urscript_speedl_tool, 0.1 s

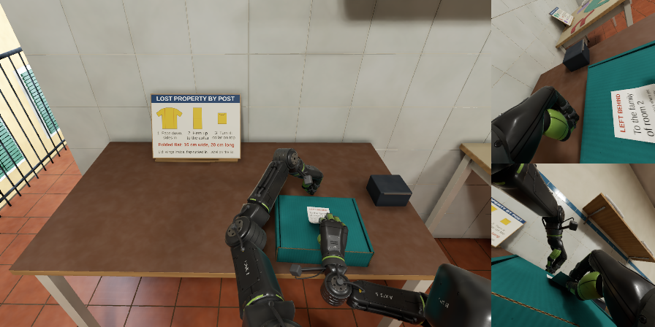R 240 669 576, 11 51 85, 12 -86 50, 0, tips 15 41 124, 20 51 125, 4 53 125, -12 50 120, -28 49 109. L 244 696 752, 9 100 4, -90 9 -42, 0, tips 11 -44 119, 17 -49 124, 3 -50 124, -13 -51 122, -27 -53 109. Base. Camera 1572, 0 60 80, 100 1 0

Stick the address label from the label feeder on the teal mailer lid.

speedl(in_tool([0.000, 0.000, 0.000, 0.00, 0.00, 0.00]), a=5) # right
rq_move(255) # right
set_thumb([0.000, 0.000, 0.000]) # right
set_index([0.000, 0.000, 0.000]) # right
set_middle([0.000, 0.000, 0.000]) # right
set_ring([0.000, 0.000, 0.000]) # right
set_little([0.000, 0.000, 0.000]) # right
speedl(in_tool([0.013, -0.008, -0.080, -0.09, 0.03, 0.01]), a=5) # left
rq_move(252) # left
set_thumb([-0.015, 0.110, 0.035]) # left
set_index([0.001, -0.094, 0.026]) # left
set_middle([-0.002, -0.062, 0.012]) # left
set_ring([0.000, -0.027, 0.000]) # left
set_little([-0.005, -0.032, 0.000]) # left
set_base([0.000, 0.000, 0.00])
